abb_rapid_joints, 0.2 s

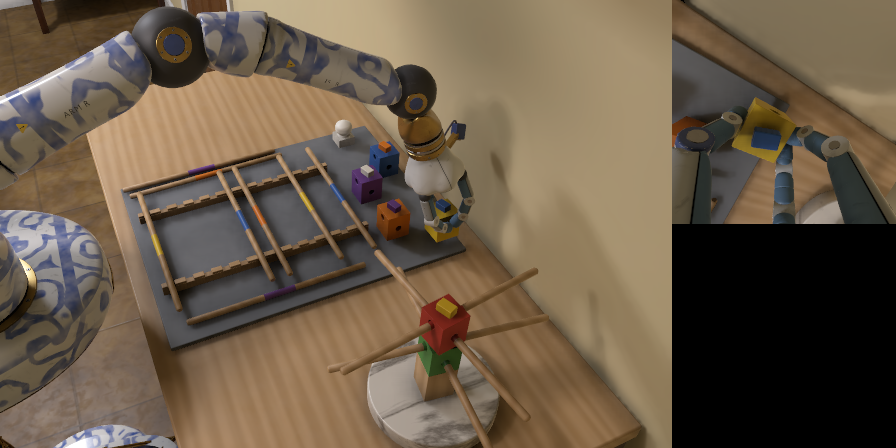R joints -12 68 -34 53 29 49 74, 754 -58 75, 28 -16 -95, 2 -99 17, 29, tips 0 -50 152, 7 4 146, -7 5 147. Torso joints 574. Base. Camera 272 -706 807, 29 67 -68, 92 -40 0
MoveAbsJ [-12.4,68.0,-33.9,53.1,28.9,48.7,73.9], vmax, fine, tool0;
g_MoveTo 28.9;
Set_thumb [0.0,-50.4,151.9];
Set_index [7.0,4.4,146.1];
Set_middle [-7.4,4.6,146.6];
Set_torso [573.8];
Set_base [0.0,0.0,0.0];

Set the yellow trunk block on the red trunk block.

MoveAbsJ [-11.6,62.7,-33.4,57.6,28.3,49.1,69.5], vmax, fine, tool0;
g_MoveTo 13.9;
Set_thumb [0.0,-43.6,151.9];
Set_index [4.9,-1.5,143.6];
Set_middle [-6.4,3.5,145.9];
Set_base [0.1,-0.2,0.0];
